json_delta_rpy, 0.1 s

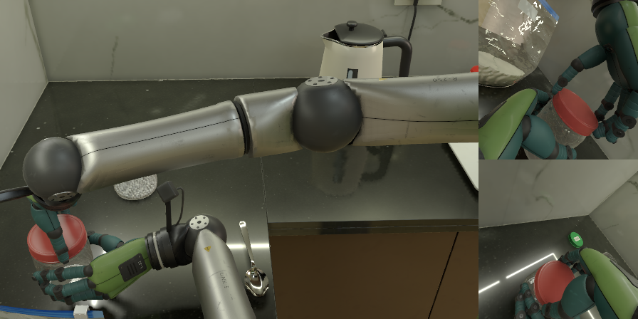R 680 137 120, 0 0 -100, 92 -40 0, 77, tips 16 8 126, 22 100 126, 4 100 125, -13 93 122, -28 97 106. L 684 127 69, 96 20 -21, 20 -98 -1, 83, tips 15 -2 126, 21 -102 125, 4 -97 125, -12 -97 122, -27 -93 108. Camera 119 432 689, 47 -65 -60, -81 -59 0

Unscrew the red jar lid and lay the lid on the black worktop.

{"right": {"grip": 0.65, "ring": {"ring_x": 0.1, "ring_y": 3.1, "ring_z": -0.6}}, "left": {"grip": 0.70}}
